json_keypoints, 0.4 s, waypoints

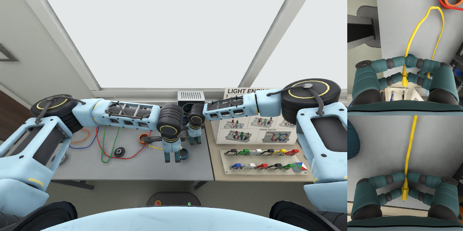R 436 -103 -10, 1 1 -100, 98 20 1, 1, tips 19 -7 107, 19 10 107, -19 12 107, -19 -14 107. L 311 9 116, 0 0 -100, 100 10 0, 0, tips 19 5 107, 19 -6 106, -19 -12 106, -19 10 107. Base. Head 0 52. Camera 125 0 592, 62 0 -79, 0 -100 0
{"right": {"points": [434.9, -103.4, 110.1, 425.9, -104.8, -10.0, 446.2, -100.5, -9.8], "thumb": [18.6, -7.2, 107.1], "index": [18.6, 9.8, 107.1], "middle": [-18.6, 12.4, 106.9], "ring": [-18.6, -13.9, 106.6]}, "left": {"points": [310.7, 8.4, 235.6, 320.9, 9.8, 115.6, 301.0, 7.9, 115.5], "thumb": [18.6, 5.2, 106.7], "index": [18.6, -6.1, 106.1], "middle": [-18.6, -11.7, 106.4], "ring": [-18.6, 10.3, 106.5]}, "base": [0.0, 0.0, 0.000], "head": [-0.002, 0.906]}

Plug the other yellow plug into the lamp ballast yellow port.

{"right": {"points": [435.3, -104.5, 129.2, 426.1, -106.5, 9.2, 445.6, -102.2, 9.3], "thumb": [18.6, 5.0, 95.7], "index": [18.6, -10.2, 89.2], "middle": [-18.6, -8.1, 88.6], "ring": [-18.6, 6.6, 89.3]}, "left": {"points": [318.0, 23.6, 254.5, 327.6, 26.4, 134.5, 308.2, 21.8, 134.5], "thumb": [18.7, -7.5, 95.6], "index": [18.6, 11.0, 89.2], "middle": [-18.6, 7.7, 88.3], "ring": [-18.6, -8.5, 88.4]}, "head": [-0.004, 0.906]}
